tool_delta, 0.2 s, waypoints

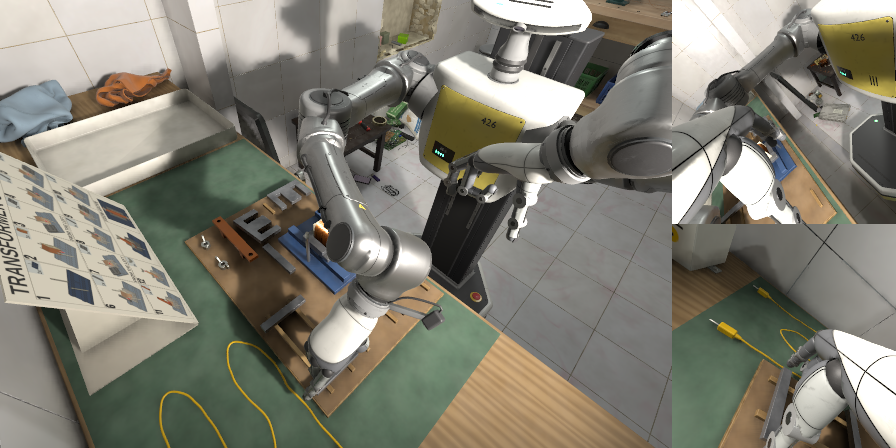R 17 565 188, -2 100 1, -76 -1 -65, 73, tips 9 -10 133, 16 111 135, 7 47 80, -11 43 71. L 247 358 369, -1 100 0, 55 1 -83, 103, tips 9 9 133, 26 -111 135, 7 -111 135, -11 -44 71. Base. Camera 602, 2 74 68, 100 -3 0

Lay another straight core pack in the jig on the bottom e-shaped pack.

R500500503500500500499t500500500i500502500m500500500r500500500 L500500500500500500501t500500500i500500500m500500500r500501500 B500500500
